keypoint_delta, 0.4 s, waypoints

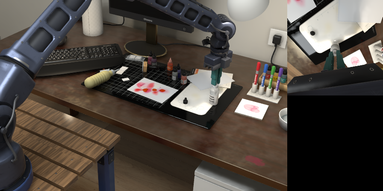R 287 798 1363, 1 100 0, 75 0 66, 10. Camera 1658, 0 54 84, 100 -1 0

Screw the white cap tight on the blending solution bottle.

R499510500503501519498501478
